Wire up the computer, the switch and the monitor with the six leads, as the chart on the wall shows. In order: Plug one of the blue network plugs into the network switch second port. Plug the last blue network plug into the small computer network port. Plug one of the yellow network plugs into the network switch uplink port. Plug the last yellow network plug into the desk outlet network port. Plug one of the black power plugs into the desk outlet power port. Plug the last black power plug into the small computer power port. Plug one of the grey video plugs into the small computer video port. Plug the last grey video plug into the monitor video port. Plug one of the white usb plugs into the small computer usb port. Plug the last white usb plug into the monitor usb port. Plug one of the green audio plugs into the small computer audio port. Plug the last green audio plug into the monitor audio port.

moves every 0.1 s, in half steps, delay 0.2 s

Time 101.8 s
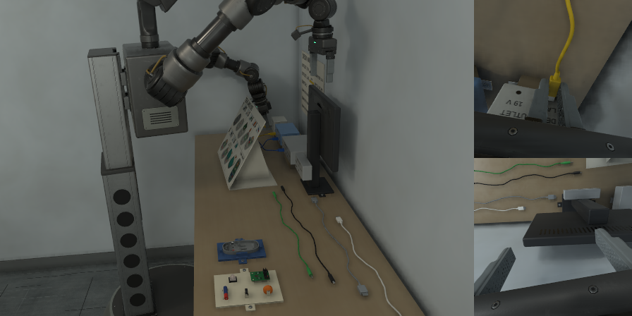C521 R565577617500600500475500597110e512506582 L533676809524597502492500600013e462580797

L517498501
L520498502
L523498502
L525498503
L525498503
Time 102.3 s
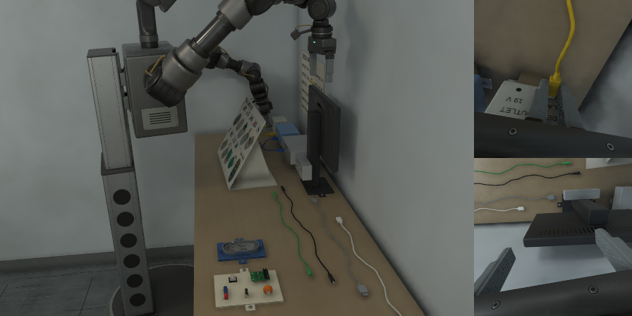C521 R565576617500600500474500597110e512506582 L534676809523597501492500600013e465581795

L525498503
L530498502
L534498502
L504504502500500500500
hold
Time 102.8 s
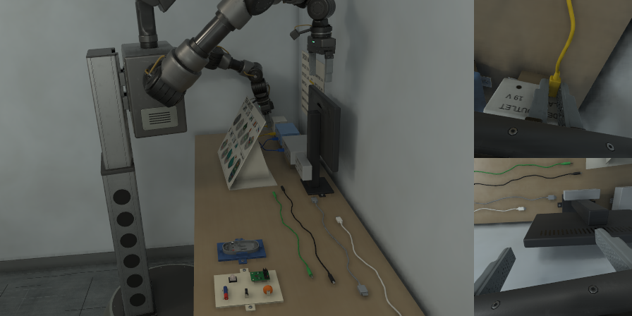C521 R564576617500600500474500597110e512506582 L535676809522598501492501600013e467581793

hold
hold
R502500503 L506504501
hold
L503502501500500500500
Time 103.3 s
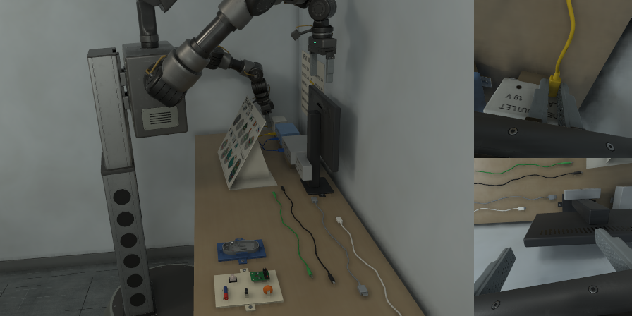C521 R565576617500600500475500597110e512506582 L535676809521598501492501600013e467581793

hold
hold
hold
L500500500
hold
hold
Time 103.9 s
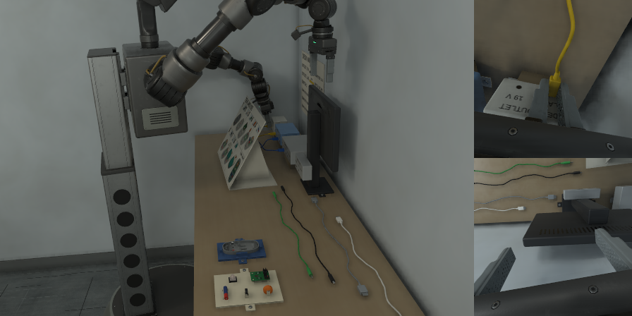C521 R565577617500600500475500597110e512506582 L535676809522598501493501600013e467581793

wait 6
L500500500500500500510
hold
hold
hold
L499494498
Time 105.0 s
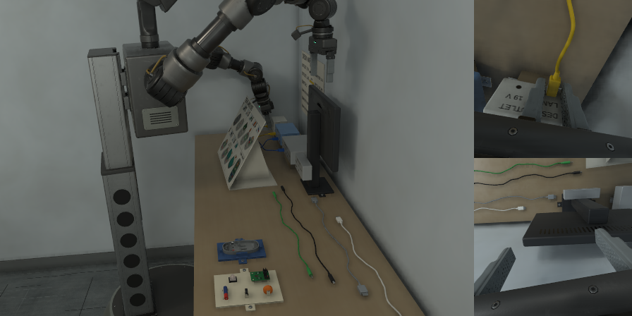C521 R565577617500600500475500597110e512506582 L535676809522598501492501600023e466581794

L497480499
L496468498
L495462492498504501500
L493462481498508501503
L496466467497514502500
